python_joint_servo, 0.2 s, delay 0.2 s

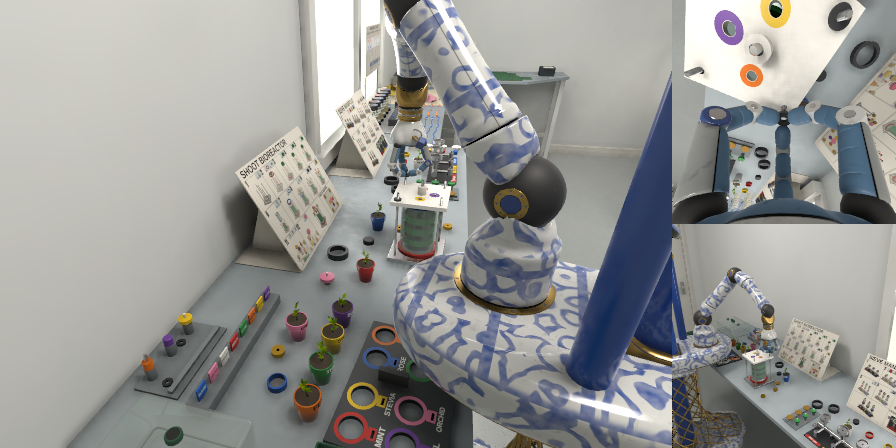R joints 13 37 -51 103 34 56 -84, 347 -355 204, 1 0 -100, 99 10 1, 13, tips 0 -15 132, 13 6 132, -13 6 132. Torso joints 592. Base. Camera 60 607 602, 40 -78 -48, -89 -45 -2
arm.servo_j([0.229, 0.642, -0.894, 1.805, 0.600, 0.985, -1.474])
arm.gripper.move(0.013)
arm.move_thumb(0.000, -0.015, 0.132)
arm.move_index(0.013, 0.006, 0.132)
arm.move_middle(-0.013, 0.006, 0.132)
torso.move(0.592)
base.move(0.000, 0.000, 0.000)

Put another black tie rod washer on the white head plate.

arm.servo_j([0.237, 0.647, -0.886, 1.804, 0.606, 0.988, -1.478])
arm.gripper.move(0.000)
arm.move_thumb(0.000, -0.010, 0.130)
arm.move_index(0.006, 0.002, 0.127)
arm.move_middle(-0.008, 0.002, 0.128)
